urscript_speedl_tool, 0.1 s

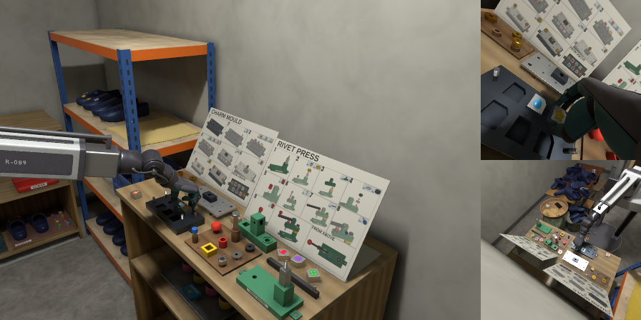R -179 656 1080, 2 100 0, 80 -2 61, 29, tips 15 24 122, 24 67 123, 6 69 123, -8 29 67, -17 31 59. Base. Camera 704, 0 40 91, 100 -1 0

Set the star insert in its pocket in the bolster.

speedl(in_tool([0.000, 0.003, 0.048, 0.00, 0.00, 0.00]), a=5)
rq_move(220)
set_thumb([0.000, 0.031, 0.000])
set_index([0.000, 0.000, 0.000])
set_middle([0.000, 0.000, 0.000])
set_ring([0.003, 0.000, -0.010])
set_little([0.002, -0.002, -0.016])
set_base([0.000, 0.000, 0.00])
